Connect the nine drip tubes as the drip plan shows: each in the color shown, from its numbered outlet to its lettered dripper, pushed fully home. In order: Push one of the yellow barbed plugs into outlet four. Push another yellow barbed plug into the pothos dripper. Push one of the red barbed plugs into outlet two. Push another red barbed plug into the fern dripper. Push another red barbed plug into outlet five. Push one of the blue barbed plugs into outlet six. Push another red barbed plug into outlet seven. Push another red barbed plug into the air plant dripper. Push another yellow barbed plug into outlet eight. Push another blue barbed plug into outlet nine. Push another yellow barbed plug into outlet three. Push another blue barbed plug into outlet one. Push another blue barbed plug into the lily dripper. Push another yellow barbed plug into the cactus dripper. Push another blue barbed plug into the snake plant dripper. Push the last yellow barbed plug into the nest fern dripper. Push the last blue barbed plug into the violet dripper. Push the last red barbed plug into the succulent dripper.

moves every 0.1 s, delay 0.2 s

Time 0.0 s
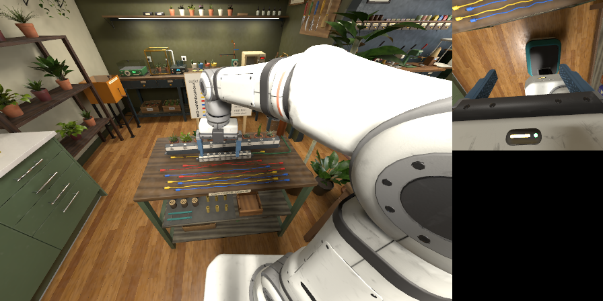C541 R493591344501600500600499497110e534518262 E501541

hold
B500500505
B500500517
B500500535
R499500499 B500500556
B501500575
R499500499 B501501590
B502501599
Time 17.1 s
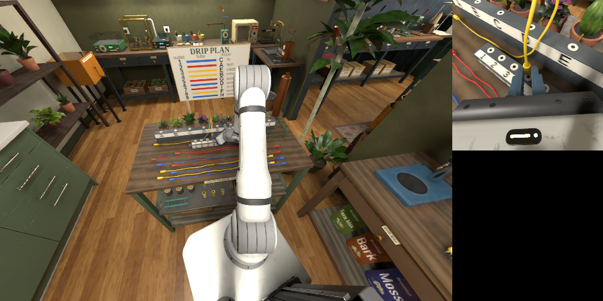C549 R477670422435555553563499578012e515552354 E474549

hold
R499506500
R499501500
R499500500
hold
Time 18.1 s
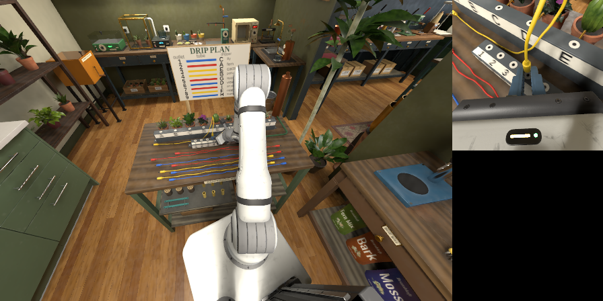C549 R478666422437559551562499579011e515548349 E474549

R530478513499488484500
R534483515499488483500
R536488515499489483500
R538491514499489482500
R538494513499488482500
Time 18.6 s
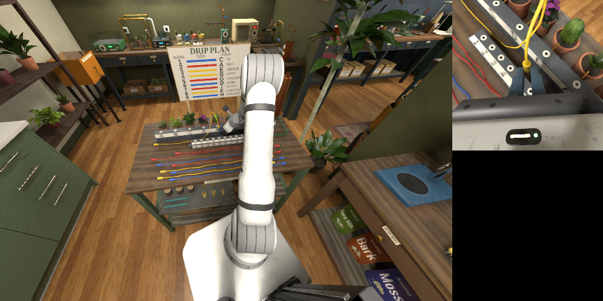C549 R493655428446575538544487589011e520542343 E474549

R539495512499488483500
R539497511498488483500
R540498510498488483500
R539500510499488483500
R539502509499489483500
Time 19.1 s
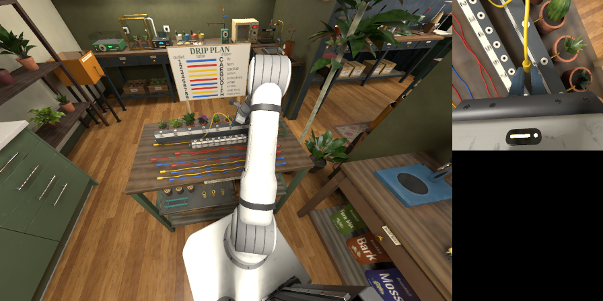C549 R513653434464589526519480596011e524544345 E474549

R539502508499489483500
R539502508499488482500
R539503508499488483500
R538503508499488483500
R538503507499488483500
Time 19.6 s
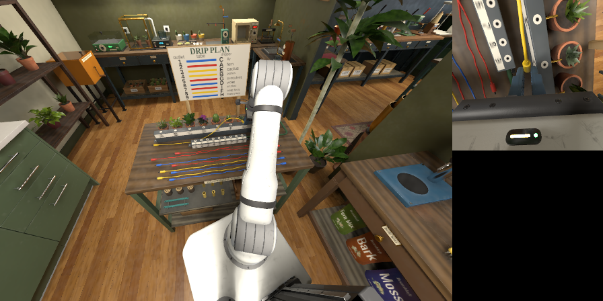C549 R533654438487597519492480598011e527548348 E474549

R538504507499489483500
R538506507499489483500
R537508507499488483500
R535511507499488483500
R533515506499488483500
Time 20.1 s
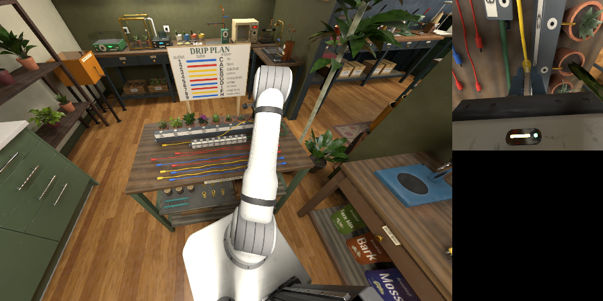C549 R552657442512598516468488594011e530553352 E474549

R529524504499489484500
R523531502500491486500
R517537501500495491500
R512538500
R507532500
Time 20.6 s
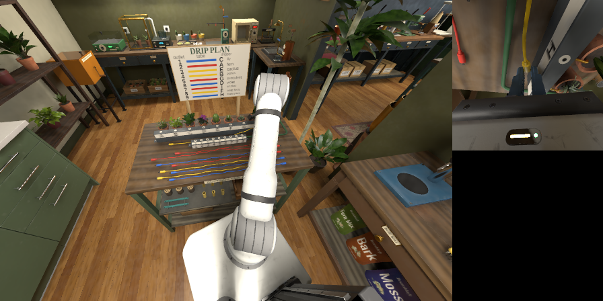C549 R566669444532593518451500587011e532561358 E474549

R503523499
R500511499
hold
R499500500
hold
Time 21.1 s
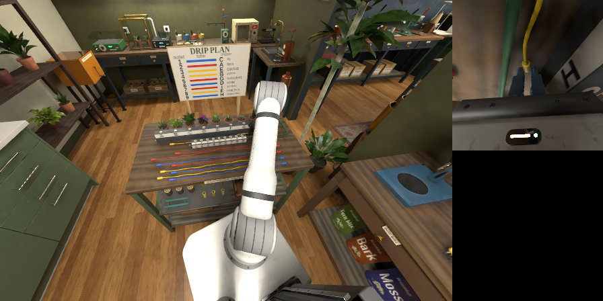C549 R567679443533593519451500587011e533566361 E474549

hold
hold
hold
hold
hold
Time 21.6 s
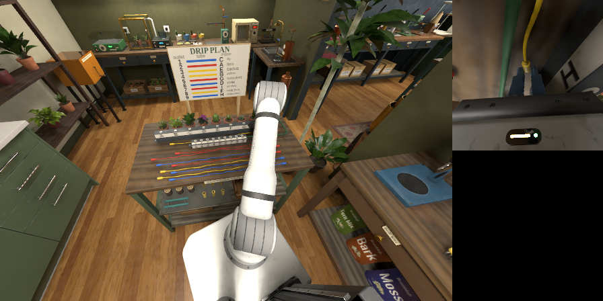C549 R567679443533593518451500587011e533566361 E474549

hold
hold
hold
hold
hold
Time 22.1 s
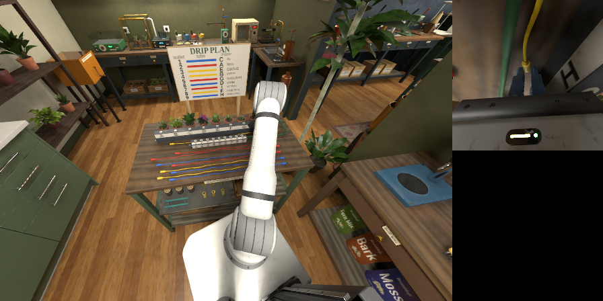C549 R567679443533593518451500587011e533566361 E474549

hold
hold
hold
R500500500500500500510
R500500500500500500508
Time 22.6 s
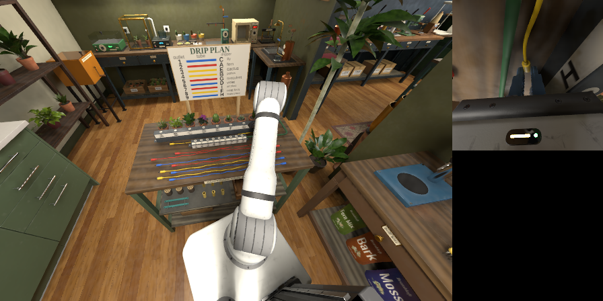C549 R567679443533593518451500587011e533566361 E474549

hold
hold
hold
R500492499502499498500
R499483499504499495500
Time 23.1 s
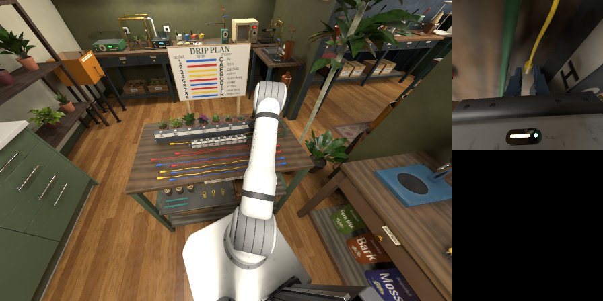C549 R567679443533593518451500587019e533566361 E474549

R495479496506499490500
R491482493508498485500
R486489490510497483500
R483493489511497483500
R481495489511498483500
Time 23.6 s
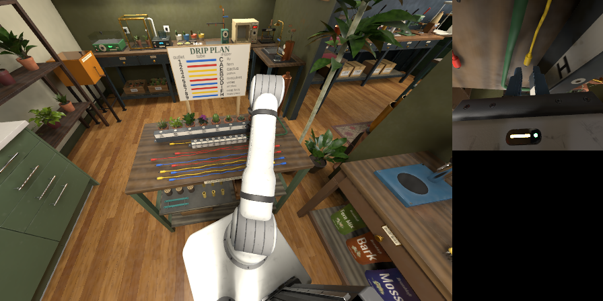C549 R564672441549582530448500585019e526558357 E474549

R482496490511498483500
R487497493508498488500
hold
R500499500
hold
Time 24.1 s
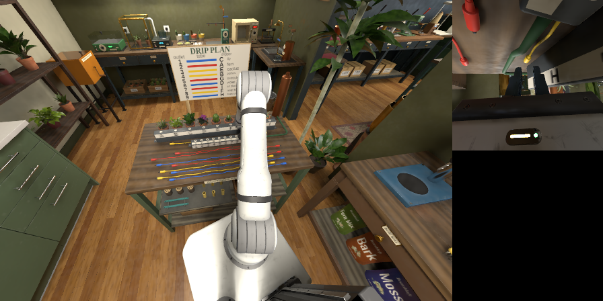C549 R557670437564564543445500583019e518557357 E474549

hold
R512504508500497500506
R524509516500494500500
R528518518500494500500
R521523514500494500500
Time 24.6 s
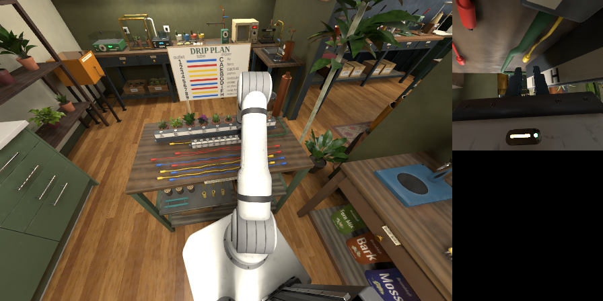C549 R561672440562564545442500581021e521559358 E474549

R511522508
R504517503
R500509500
hold
hold
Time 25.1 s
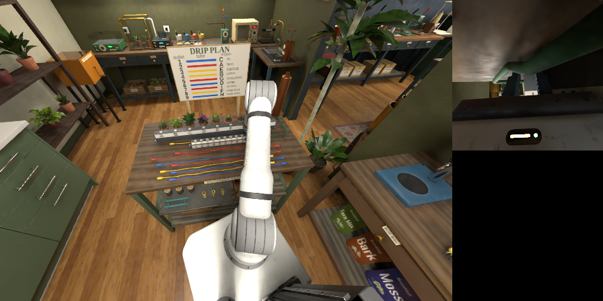C549 R567680444560564548437500578025e525566362 E474549

R499503500
R499501500500500500475
hold
hold
hold
hold
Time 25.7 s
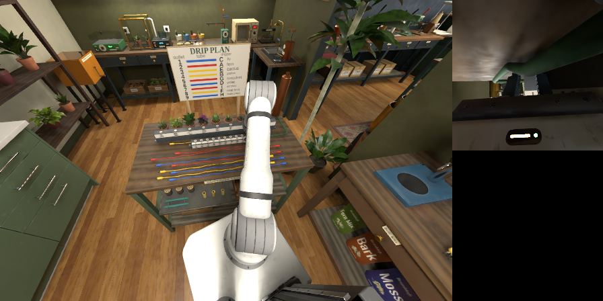C549 R567680444560564548438500578017e525566362 E474549

hold
R500499500500500501500
R499490500500501503500
R498479499500503506500
R494469497500507510500
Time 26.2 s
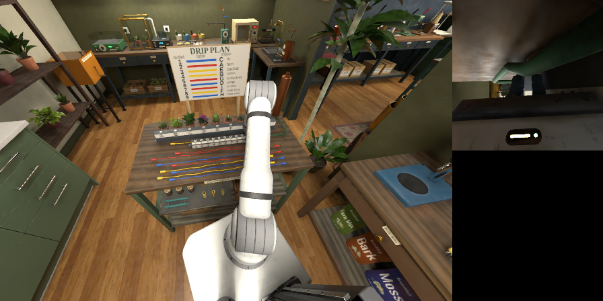C549 R567679444559565548438499578011e525565361 E474549

R487468495499509515500
R480469494499510517500
R476472492500510518500
R473475491500511517500
R471479490499511518500
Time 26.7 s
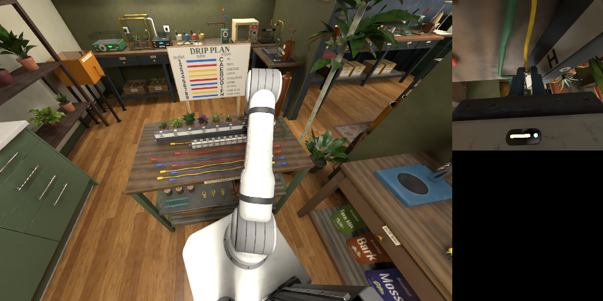C549 R560664441549578540452486587011e524552352 E474549

R469482490499511518500
R467484489500511518500
R466487489500511517500
R466489488499510518500
R466492488499510518500
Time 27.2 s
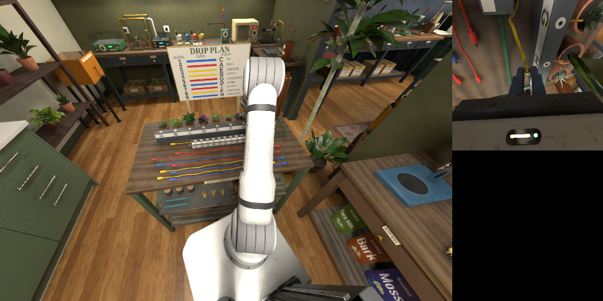C549 R544654437530590533476474594011e520543345 E474549

R465492489500511518500
R464494488500511518500
R464495488499511518500
R465497488499510518500
R465498489500510517500
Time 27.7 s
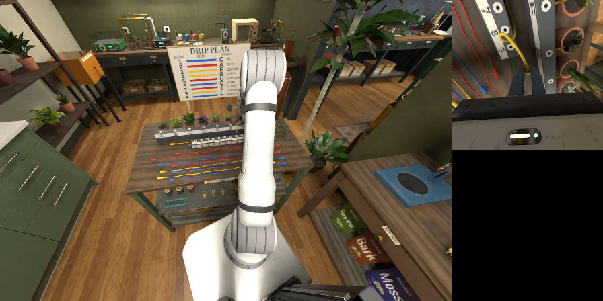C549 R526651431507596529502471596011e518538339 E474549

R464499488500511517500
R464499488499511518500
R464499488499510518500
R464500489500510518500
R464502489500511517500
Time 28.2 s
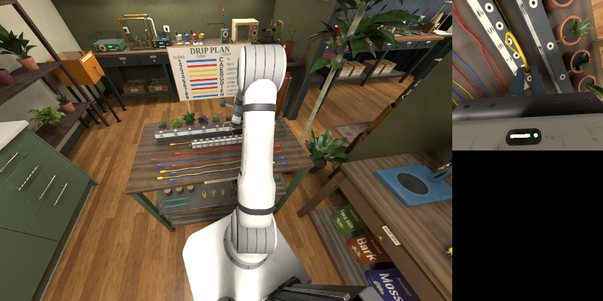C549 R507650425484594529528476593011e516535336 E474549

R464503489500511517500
R464504490500510518500
R464505491500510518500
R464509494500511518500
R467513497500510517500
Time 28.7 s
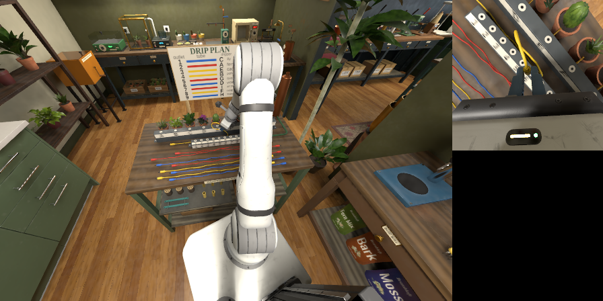C549 R489652420463586535551488585011e513535334 E474549

R477519503500509514500
R487521507500506510500
R494515506500503506500
hold
hold
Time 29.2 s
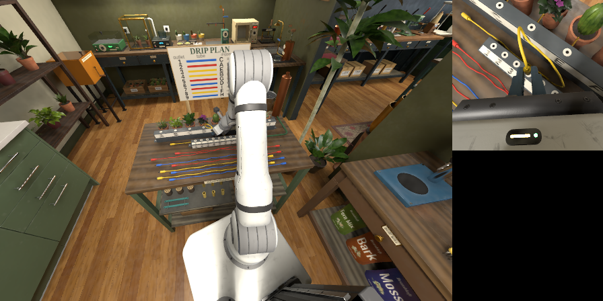C549 R478661421450577540563500578011e511540341 E474549

hold
hold
hold
hold
hold
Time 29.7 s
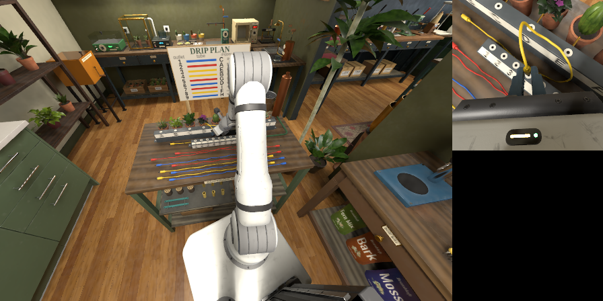C549 R478660421450577540563500578011e511540342 E474549

hold
R500500500
hold
hold
hold
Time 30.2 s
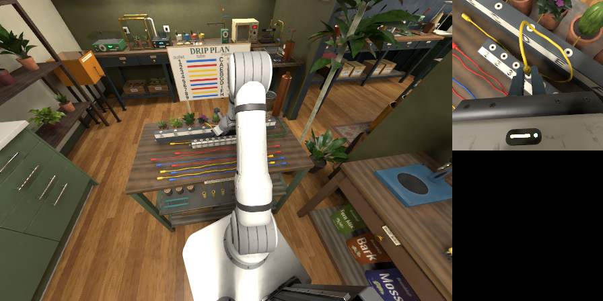C549 R478660421450577540563500578011e511540342 E474549

hold
hold
hold
hold
hold
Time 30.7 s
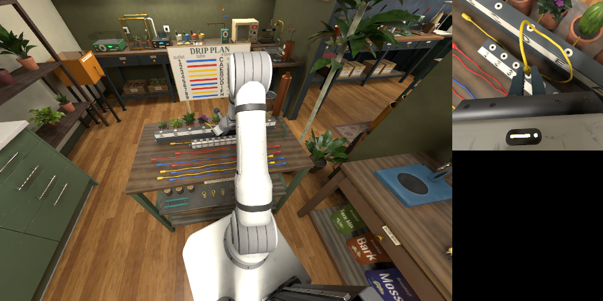C549 R478661421450577540563500578011e511540342 E474549

R500506500
R499512500
R499515501
R499515501
R500513500
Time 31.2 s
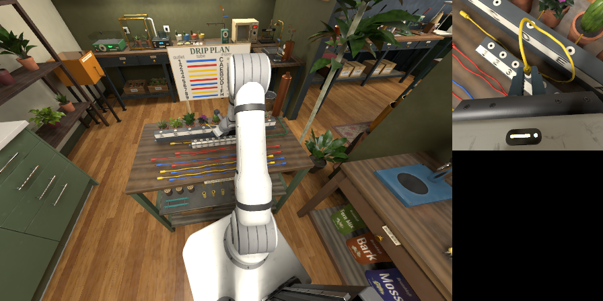C549 R478664421450577540563500578011e511543344 E474549

R500512500
R500508500
R500505500
hold
hold
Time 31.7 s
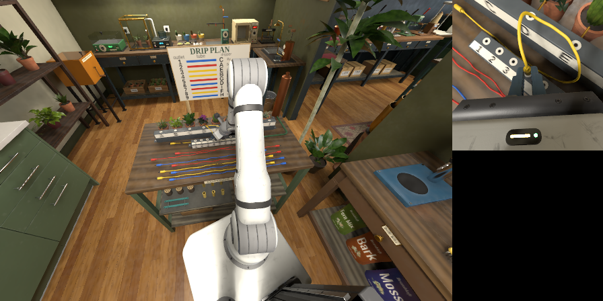C549 R478669422450576540563500578011e511545347 E474549

hold
hold
hold
hold
hold
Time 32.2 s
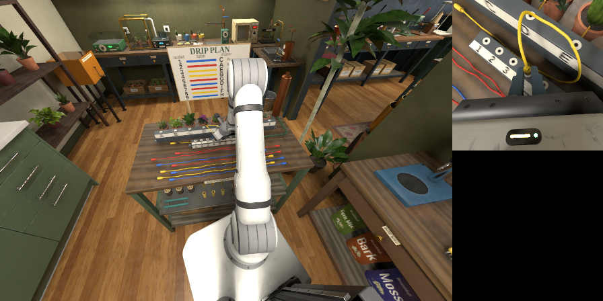C549 R478669422450576541563500578011e511545347 E474549

hold
hold
hold
hold
R500508500
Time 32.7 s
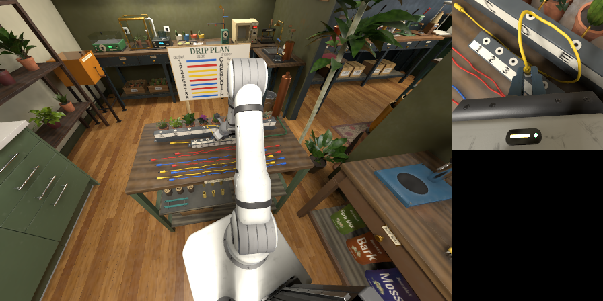C549 R478669422450576541563500578011e511545347 E474549

R500513500
R500516500
R500518500
R500514500
R500513500
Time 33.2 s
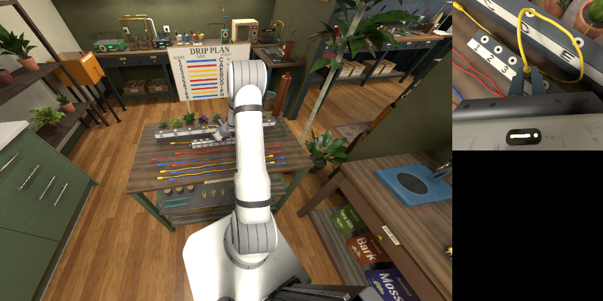C548 R478671422449575542562499578011e511547349 E474549

R500508500
R500503500
R500502500
hold
hold
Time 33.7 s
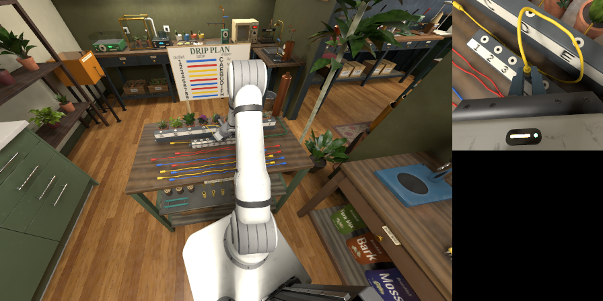C549 R478670422449576541563500578011e511546348 E474549

hold
R500502500499500499510
R500502500499500499509
hold
hold
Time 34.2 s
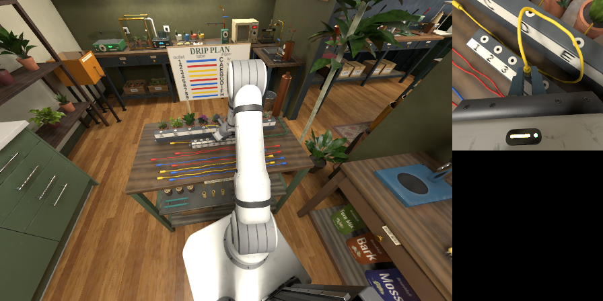C549 R478671422450576540563500578013e511547348 E474549

hold
hold
hold
R505489496
R510478492500501501500
R512472489496506503500
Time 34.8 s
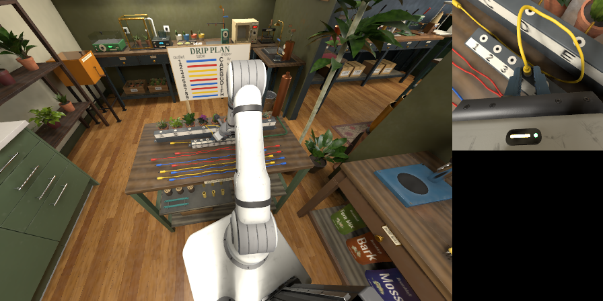C549 R478671421450577540563500578020e511546347 E474549

R510474490491510505506
R506475494489512506500
R503476495488513507500
R500476496488514507500
R497475497487514507500
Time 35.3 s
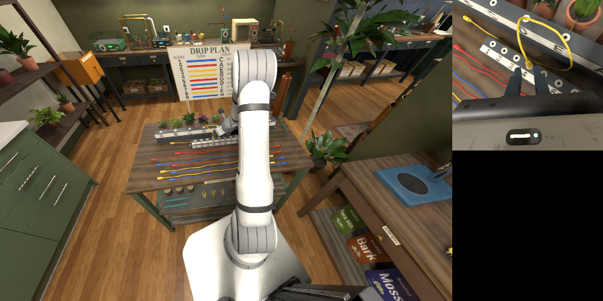C549 R483658417450578538572513568026e514537337 E474549

R494475498487514507500
R493475499487514507500
R491477499488514508500
R488478499488514508500
R485480499488514507500
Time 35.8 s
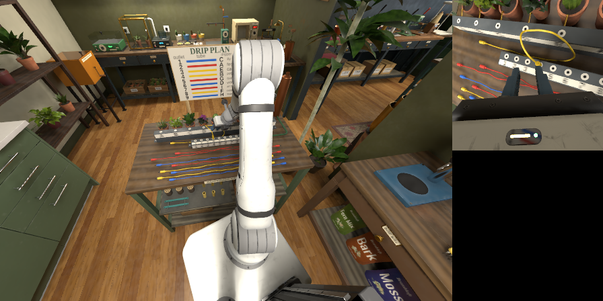C549 R481645416449579534583535543026e513532330 E474549

R482481499488514507500
R480484498487514507500
R479486499487513508500
R478488499488513508500
R476490499488514507500
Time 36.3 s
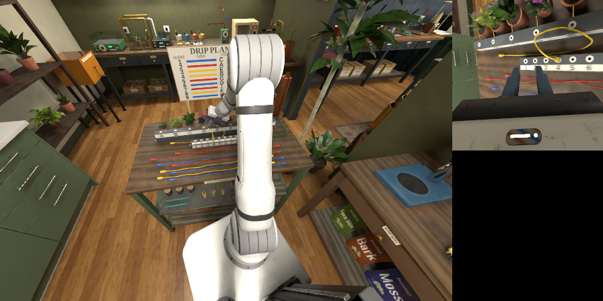C549 R472636416447580529585552512026e510529327 E474549

R475492498488514507500
R475494498488514507500
R476496499488514508500
R475496499488514508500
R475498498487514508500
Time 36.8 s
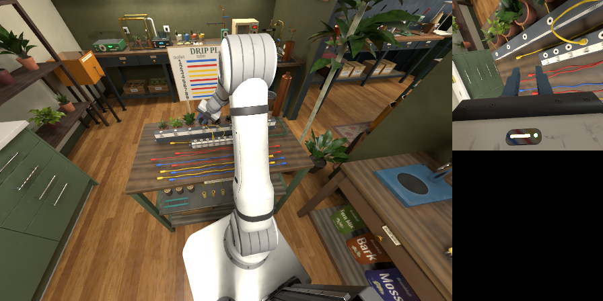C549 R460632415444579526577561480026e506530326 E474549

R474499498487513507500
R475501499488513507500
R475502499488514507500
R476505499488514507500
R476507499488514507500
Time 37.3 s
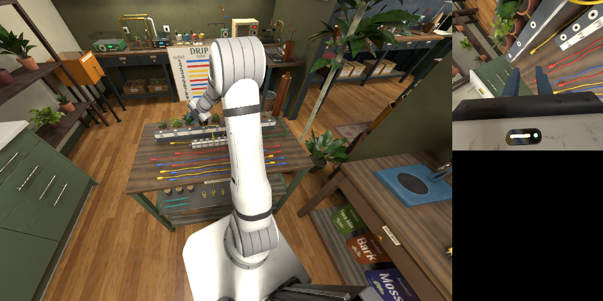C549 R447631415440576524560562450026e501531328 E474549

R478511499488514507500
R479513499488514508500
R481515499488514508500
R482517499488514507500
R484519500488513507500
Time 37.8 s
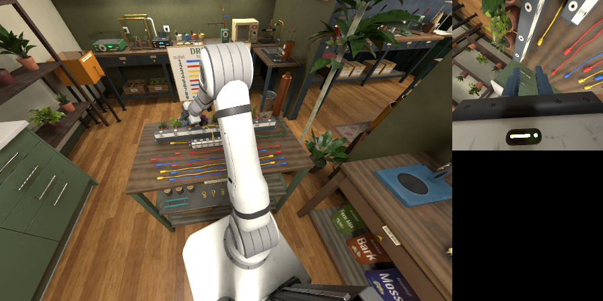C549 R435636414436573523536555425026e496535332 E474549

R486520500488513507500
R488521500488514507500
R490522499488514507500
R491523499488514507500
R492523500488514507500
